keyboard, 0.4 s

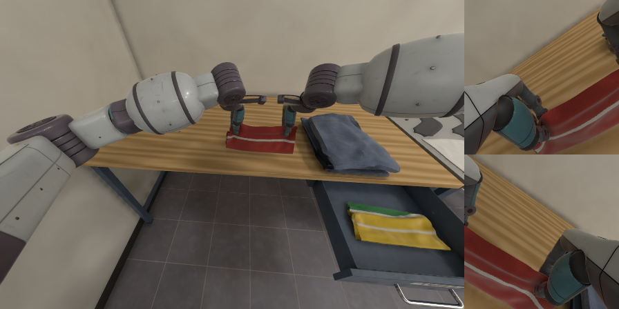R 221 382 526, -1 100 0, 8 0 100, 0, tips 20 43 153, 25 63 154, 6 63 155. L 18 384 540, 0 100 0, -9 0 -100, 0, tips 21 -45 153, 35 -62 154, 5 -62 155. Base. Head 5 45. Camera 1328, 0 71 71, 100 0 0

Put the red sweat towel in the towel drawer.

R> r20 s11 L> a1 r21 s8
